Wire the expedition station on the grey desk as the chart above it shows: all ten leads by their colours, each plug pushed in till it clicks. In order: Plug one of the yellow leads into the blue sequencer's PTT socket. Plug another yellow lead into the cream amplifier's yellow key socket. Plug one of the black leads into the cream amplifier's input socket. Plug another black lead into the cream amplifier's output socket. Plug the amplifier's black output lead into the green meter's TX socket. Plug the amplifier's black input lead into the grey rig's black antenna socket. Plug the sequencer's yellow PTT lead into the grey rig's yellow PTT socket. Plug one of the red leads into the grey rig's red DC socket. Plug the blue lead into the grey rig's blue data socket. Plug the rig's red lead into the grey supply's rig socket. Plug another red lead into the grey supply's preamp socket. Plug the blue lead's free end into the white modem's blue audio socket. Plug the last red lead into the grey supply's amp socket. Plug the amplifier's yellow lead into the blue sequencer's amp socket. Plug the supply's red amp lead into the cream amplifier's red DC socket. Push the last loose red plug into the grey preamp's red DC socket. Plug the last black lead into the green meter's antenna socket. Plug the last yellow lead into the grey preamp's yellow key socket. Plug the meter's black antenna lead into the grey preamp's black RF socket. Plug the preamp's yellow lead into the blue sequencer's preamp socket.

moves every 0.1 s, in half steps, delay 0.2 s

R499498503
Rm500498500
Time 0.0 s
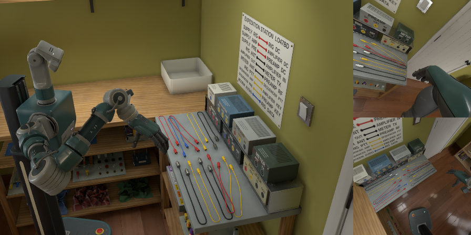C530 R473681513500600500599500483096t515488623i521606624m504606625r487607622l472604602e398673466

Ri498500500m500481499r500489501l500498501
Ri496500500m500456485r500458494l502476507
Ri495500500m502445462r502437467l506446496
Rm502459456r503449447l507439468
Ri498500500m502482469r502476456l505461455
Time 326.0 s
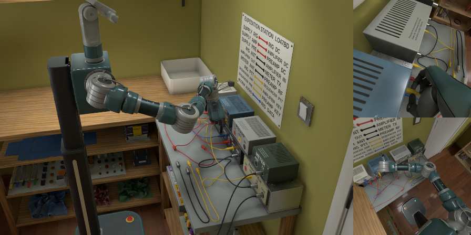C530 R555723622525588540510538408003t515535606i518559609m506546563r490543556l478542551e506674553

R483484492499498498500t501496501i499504500m500499504r500499502
R465476485499492498500t502496500i500505500m500498507r500500504l501498505e502490471
R446472478499486498500t502499500i500502500m500499507r500499504l500499503
R429476473498476495500m500500506r500497504
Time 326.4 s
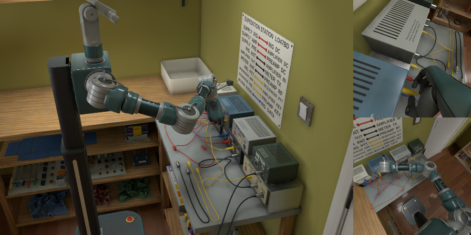C530 R553721621525588540512538408010t515530606i518564608m506545565r490542558l478541552e506674551

R421486474497464493500m500500504r500498504l501498503
R430498476496452491500t501500500m500500503r500498503
R447508480497444488500r500500502l501499503e485492432
R462514484496438486500r500500502e482488431
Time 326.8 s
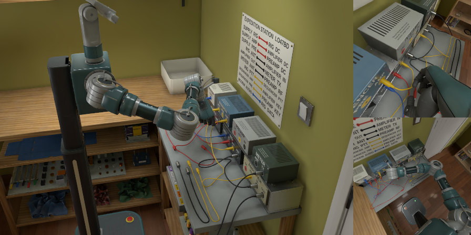C530 R538716615520588543533536413011t517529606i518565608m506544573r490540563l479539556e504674539

R473518484496436486500e479488433
R478520486496436486500l500500501e475490434
R478518486495434485500r500501501e473488435
R478518486495434485500l500501501e470490437
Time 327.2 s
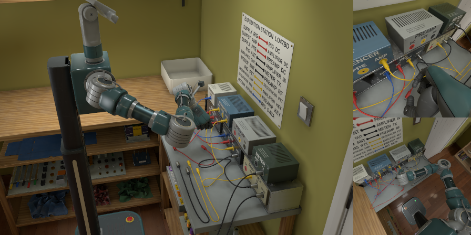C530 R530720611508588547573528437011t517529606i518565608m506544574r490540565l479538558e500672525

R479520487496434486500e469488440
R479520487496434486500e468484444
R484522488495434485500e471482450
R493532490497434484500e474488461
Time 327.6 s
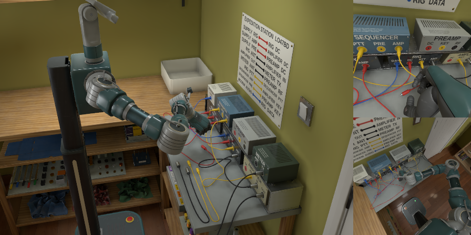C530 R525725608494589544597516480011t517529606i518565608m506544574r490540566l479539559e494669511

R508544494498436486500e485488476
R526560499496438486500
R538572503496442486500
R537572505498456490500
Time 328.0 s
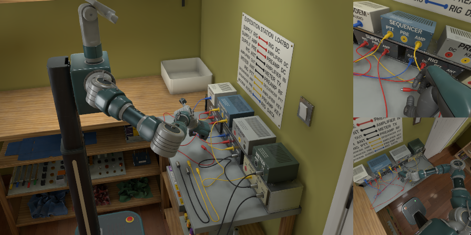C530 R525733605484592536596506528011t518529606i518565608m506544574r490540566l479539559e489666504

R528562505499470492500
R517542503500484496500
R505524502499494498500
R500512500
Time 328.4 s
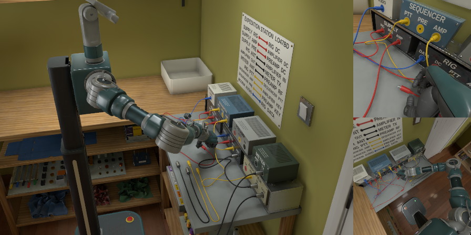C530 R532748606480594528583500556011t518529606i518565608m506544574r490540566l479539559e493666509

hold
hold
hold
R497500503502502499500
R496502506504506500500
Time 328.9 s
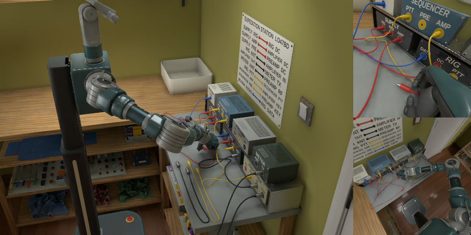C530 R532750606480594528582500557011t518529606i518565608m506544574r490540566l479539559e494667510

R495502509509510500500
R496504511509512500500
R496504511510512502500
R497504512512512501500
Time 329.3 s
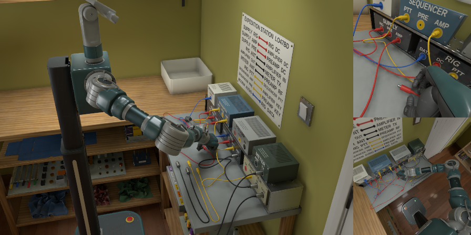C530 R532750607482593532584498554011t518529606i518565608m506544574r490540566l479539559e493670509

R498504510511512500500
R496506511511512500500
R497506508509512500500
R498508505
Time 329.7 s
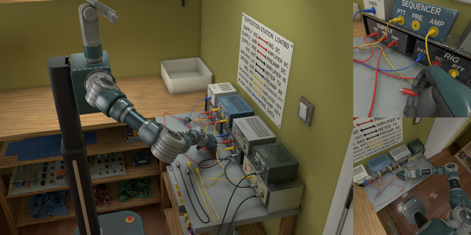C530 R532751609484590541589495546011t518529606i518565608m506544574r490540566l479539559e489677508

R497508503
R498510501
R498510501
R496510502
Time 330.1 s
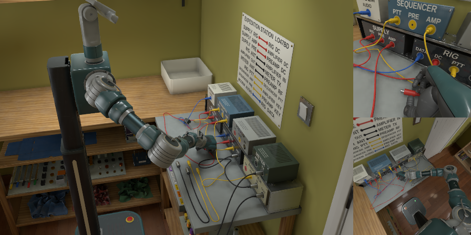C530 R532753610486588545591494541011t518529606i518565608m506544574r490540566l479539559e487682508

R496510502
R498510501
R498498501
R498498501
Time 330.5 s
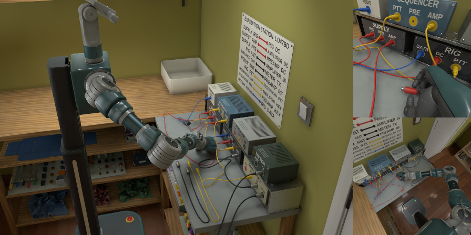C530 R532755610486588545591494541011t518529606i518566608m506544574r490540566l479539559e486683509

hold
hold
hold
hold
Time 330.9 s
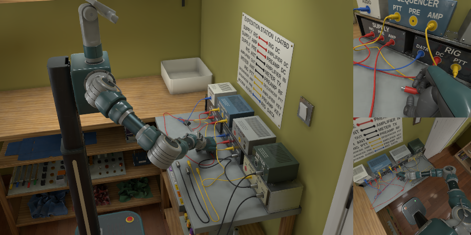C530 R532755610486588545591494541011t518529606i518565608m506544574r490540566l479539559e486683509

R498502501
R498504501t500502501i500497500
Rt499505501i500495500
Ri500495500
Rt499503500i501495500
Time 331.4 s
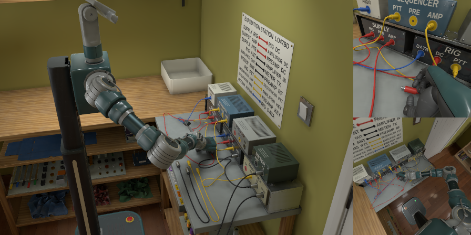C530 R532755610486588545591494541010t518529606i518565608m506544574r490540566l479539559e486683509

Ri501495500
Rt499501500i500499500
Rt500506497i501492495m500500499r500500499l500500499
Rt501515492i503484490m500500497r500500497l500500497
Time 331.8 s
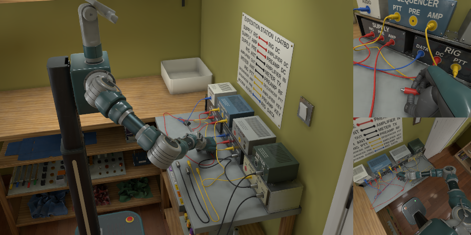C530 R532755610486588545591494541004t518533606i518559608m506544574r490540566l479539559e486683509

Rt502521487i505478485
R498498501i504480487m500500497r500500497l501501497
R496492502500502500500t502521487m500500497r500500497l501501498
R493476499500506500500t502520488i504481488m500500497l501501498
